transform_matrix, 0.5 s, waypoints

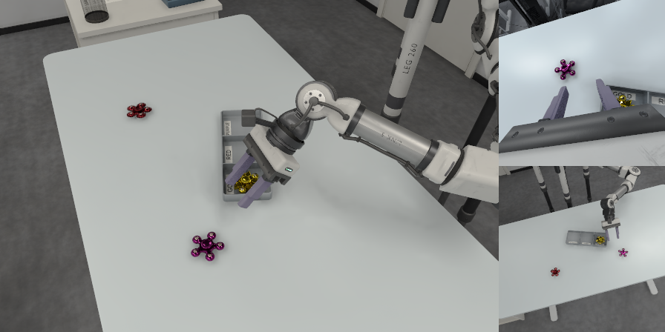R 679 -415 82, 47 -48 -74, -72 -70 0, 53. Camera 1166 -219 680, -66 -24 -71, -34 94 0
matrix: 0.521 -0.716 0.465 0.679 -0.533 -0.698 -0.478 -0.415 0.667 0.001 -0.745 0.082; gripper: 0.053

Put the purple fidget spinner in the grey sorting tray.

matrix: 0.618 -0.555 0.556 0.741 -0.407 -0.832 -0.377 -0.420 0.672 0.007 -0.741 0.059
